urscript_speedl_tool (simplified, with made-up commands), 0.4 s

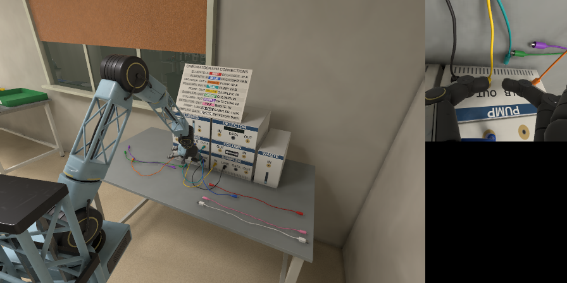R -117 697 1131, 0 85 53, -96 -14 23, 20, tips 0 -24 158, 30 124 157, 0 20 160, -30 123 159. Base. Camera 774, 2 45 89, 100 -4 0

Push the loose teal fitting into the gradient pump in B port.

speedl(in_tool([0.074, 0.060, 0.015, 0.00, 0.30, -0.17]), a=5)
rq_move(225)
set_thumb([0.000, 0.002, 0.000])
set_index([0.000, 0.000, 0.000])
set_middle([0.000, 0.000, 0.000])
set_ring([0.000, 0.000, 0.000])
set_base([0.000, 0.000, 0.000])
